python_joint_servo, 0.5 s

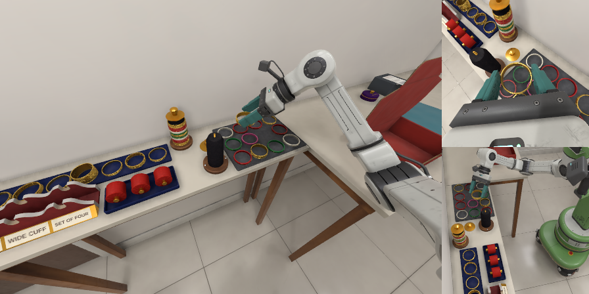R joints 84 52 -57 101 -100 87 -35, 796 -208 1058, 56 42 -71, 60 -80 0, 66. Torso joints 450. Base. Camera 504 143 1372, 53 -45 -72, -64 -77 0
arm.servo_j([1.463, 0.904, -1.001, 1.759, -1.746, 1.514, -0.619])
arm.gripper.move(0.066)
torso.move(0.450)
base.move(0.000, 0.000, 0.000)

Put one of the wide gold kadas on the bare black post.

arm.servo_j([1.332, 0.913, -1.047, 1.916, -1.768, 1.490, -0.439])
arm.gripper.move(0.062)
